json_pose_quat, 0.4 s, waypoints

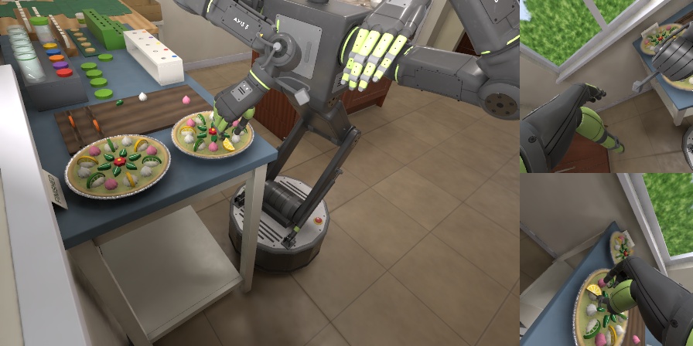R 423 81 941, -4 -30 -95, 99 -13 -1, 16, tips 15 25 124, 16 69 125, 6 44 74, -10 40 67, -22 39 60. L 297 308 1145, 0 0 -100, -100 0 0, 96, tips 15 12 123, 21 -106 124, 4 -106 125, -13 -107 122, -28 -104 102. Base. Camera 809 503 1339, -57 -47 -68, -69 72 8
{"right": {"position": [0.423, 0.081, 0.941], "rotation": [0.098, 0.742, 0.654, -0.115], "gripper": 0.016, "thumb": [0.015, 0.025, 0.124], "index": [0.016, 0.069, 0.125], "middle": [0.006, 0.044, 0.074], "ring": [-0.010, 0.040, 0.067], "little": [-0.022, 0.039, 0.060]}, "left": {"position": [0.297, 0.308, 1.145], "rotation": [0.001, 0.707, -0.707, 0.000], "gripper": 0.096, "thumb": [0.015, 0.012, 0.123], "index": [0.021, -0.106, 0.124], "middle": [0.004, -0.106, 0.125], "ring": [-0.013, -0.107, 0.122], "little": [-0.028, -0.104, 0.102]}, "base": [0.000, 0.000, 0.000]}

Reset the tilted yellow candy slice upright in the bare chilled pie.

{"right": {"position": [0.424, 0.078, 0.908], "rotation": [0.099, 0.742, 0.653, -0.116], "little": [-0.021, 0.039, 0.060]}}
